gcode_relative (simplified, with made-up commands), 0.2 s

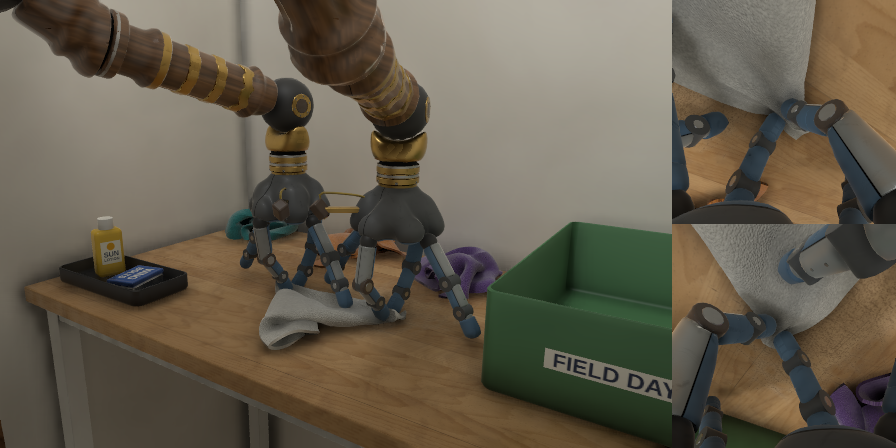R 523 -153 21, 0 1 -100, 97 -26 0, 3, tips 0 -24 177, 134 0 167, 0 -2 176, -132 0 169. L 526 34 22, 0 0 -100, -97 26 0, 2, tips 0 9 180, 126 0 173, 0 -12 180, -128 0 172. Base. Camera -181 -481 339, 83 50 -25, 52 -86 0

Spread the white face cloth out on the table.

T1 G91 G1 X0.1 Y-0.6 Z5.0 A0.0 B0.0 C0.0 S0.0
T1 M100 (index) -4.7 0.0 2.9
T1 M100 (ring) 3.8 0.0 2.4
T2 G91 G1 X0.2 Y0.0 Z5.5 A0.0 B0.0 C0.0 S0.0
T2 M100 (index) -3.3 0.0 1.8
